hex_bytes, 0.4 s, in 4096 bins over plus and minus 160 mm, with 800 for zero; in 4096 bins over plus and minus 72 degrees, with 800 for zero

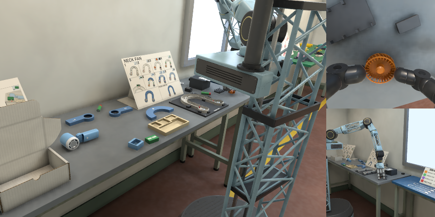R 520 597 1755, 0 100 0, 93 -1 38, 38, tips 0 -33 158, 30 114 165, 0 29 160, -30 113 167. Base. Camera 626, 3 40 92, 100 -7 0

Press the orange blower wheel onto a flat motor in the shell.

61C4FB6758017FF4A2D8B8008008008008008008008008008007F780E800800800
